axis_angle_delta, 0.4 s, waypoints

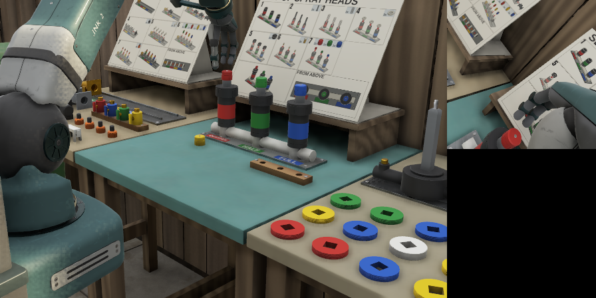R 750 169 200, 1 4 -100, 99 17 1, 53, tips 15 12 124, 25 80 125, 6 81 125. Base. Camera -337 -580 413, 78 53 -32, 57 -82 1

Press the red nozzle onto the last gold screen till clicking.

position: -8.2 1.7 3.2; rotation: -0.32 0.05 0.94 5.6; gripper: 5.1; thumb: 0.1 0.2 0.0; index: -0.1 0.1 0.0; middle: 0.0 -0.1 0.0
